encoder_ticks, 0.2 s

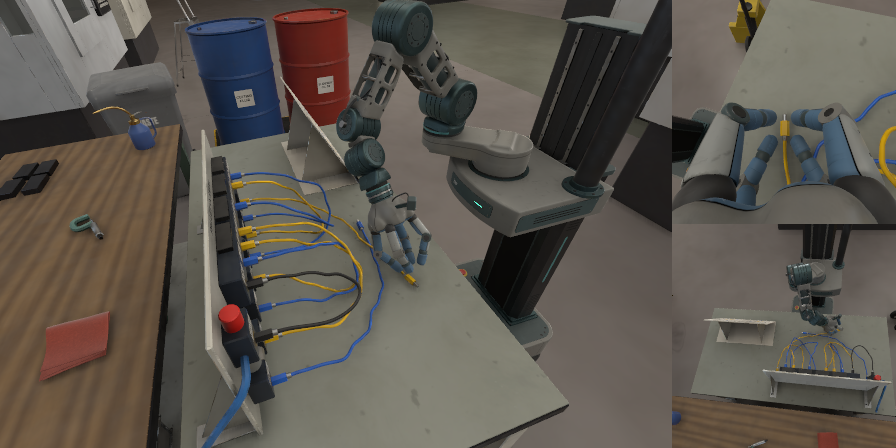R joints 45 -63 35 121 -42 18 60, 414 186 59, -20 60 -77, 84 -30 -45, 34, tips 0 -26 158, 26 0 158, 0 26 157, -26 0 157. Torso joints 588. Base. Camera 693 653 632, -18 -74 -65, -96 28 -6
2564,1326,2450,3429,1574,2251,2735,34,0,-26,158,26,0,158,0,26,157,-26,0,157,588,0,0,2048

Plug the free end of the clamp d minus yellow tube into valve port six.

2545,1327,2495,3415,1585,2225,2719,34,0,-26,158,27,0,158,0,26,157,-26,0,158,588,0,0,2048
